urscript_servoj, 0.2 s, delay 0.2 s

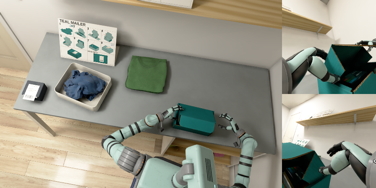R joints 21 32 2 95 125 -64 -16, 516 -189 156, 12 84 -53, 69 32 65, 48, tips 13 9 104, 17 69 105, 3 70 105. L joints 18 39 -34 109 -49 2 118, 481 64 116, 36 -82 -45, -69 9 -72, 60, tips 12 -4 104, 18 -76 105, 3 -76 105. Torso joints 244. Base. Camera -120 177 1496, 42 11 -90, 36 -93 5
servoj([0.3651, 0.5655, 0.0274, 1.6534, 2.1790, -1.1180, -0.2853]) # right
rq_move(104) # right
set_thumb([0.013, 0.009, 0.104]) # right
set_index([0.017, 0.069, 0.105]) # right
set_middle([0.003, 0.070, 0.105]) # right
servoj([0.3174, 0.6728, -0.5865, 1.9094, -0.8483, 0.0373, 2.0538]) # left
rq_move(65) # left
set_thumb([0.012, -0.004, 0.104]) # left
set_index([0.018, -0.076, 0.105]) # left
set_middle([0.003, -0.076, 0.105]) # left
set_torso([0.244])
set_base([0.000, 0.000, 0.0000])

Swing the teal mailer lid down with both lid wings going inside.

servoj([0.4185, 0.7948, -0.1058, 1.9187, 1.7555, -0.9760, 0.2905]) # right
rq_move(103) # right
servoj([0.3172, 0.6698, -0.5870, 1.9064, -0.8489, 0.0378, 2.0528]) # left
rq_move(45) # left
set_thumb([0.013, 0.000, 0.104]) # left
set_index([0.018, -0.079, 0.105]) # left
set_middle([0.003, -0.077, 0.105]) # left
set_base([0.000, 0.000, -0.0002])
